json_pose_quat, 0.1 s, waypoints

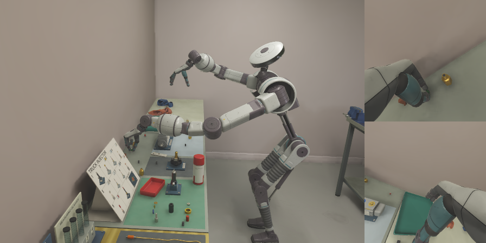R 744 -250 407, 0 0 -100, 97 -23 0, 119, tips 21 -14 152, 30 130 154, 6 130 155. L 1047 231 27, 3 0 -100, -100 0 -3, 0, tips 21 -45 153, 24 -72 155, 9 -55 79. Base. Camera 589 2071 834, 5 -95 -31, -100 -6 2
{"right": {"position": [0.744, -0.250, 0.407], "rotation": [0.002, 0.785, 0.619, -0.001], "gripper": 0.119, "thumb": [0.021, -0.014, 0.152], "index": [0.030, 0.130, 0.154], "middle": [0.006, 0.130, 0.155]}, "left": {"position": [1.047, 0.231, 0.027], "rotation": [0.010, -0.706, 0.708, -0.008], "gripper": 0.000, "thumb": [0.021, -0.045, 0.153], "index": [0.024, -0.072, 0.155], "middle": [0.009, -0.055, 0.079]}, "base": [0.000, 0.000, 0.000]}

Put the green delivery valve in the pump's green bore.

{"right": {"rotation": [0.002, 0.781, 0.624, -0.002]}, "left": {"position": [1.038, 0.227, 0.056], "thumb": [0.022, -0.054, 0.150], "index": [0.025, -0.063, 0.152], "middle": [0.009, -0.054, 0.079]}, "base": [0.001, 0.000, 0.000]}
